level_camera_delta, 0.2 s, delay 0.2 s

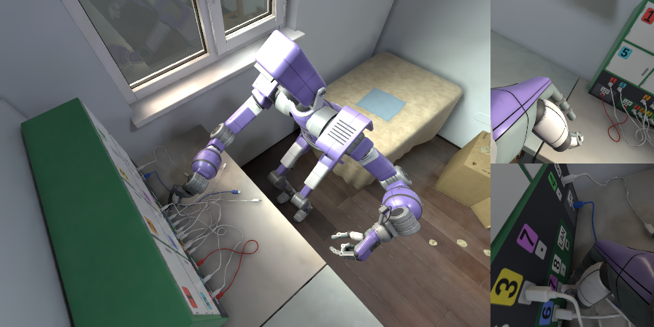R -408 958 394, -47 62 -63, -52 38 77, 0, tips 14 38 123, 16 59 125, 7 45 63, -10 43 56. L 244 843 203, -79 54 28, 33 0 94, 12, tips 15 -27 124, 15 -66 126, 7 -43 74, -10 -40 66. Base. Camera 1006, -6 84 54, 100 7 0

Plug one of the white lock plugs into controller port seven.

R499501501499499500501t501496501i499501500m500498509r500498507 L499501499500500500501t500500501i500500500m500500500r500501500 B500500500
